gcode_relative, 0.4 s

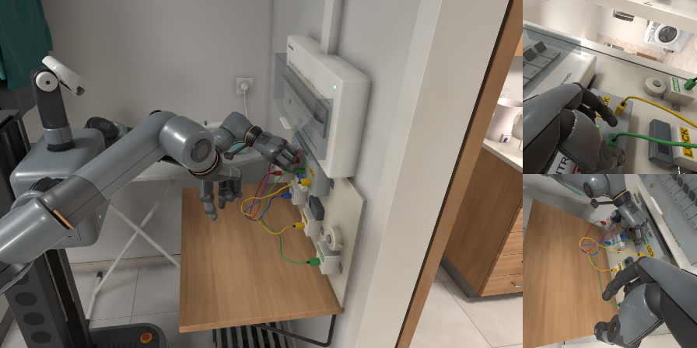R 452 -299 333, 3 -8 -100, 59 81 -5, 18, tips 17 23 123, 26 70 125, 6 44 74, -13 40 66. L 680 -29 269, 72 -17 -67, -26 83 -49, 17, tips 17 -23 123, 26 -70 125, 6 -44 75, -13 -40 67. Base. Camera 420 -981 815, 15 85 -50, 99 -16 3

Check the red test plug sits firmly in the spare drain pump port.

T2 G91 G1 X-15.1 Y0.2 Z10.5 A0.0 B0.0 C0.0 S17.8
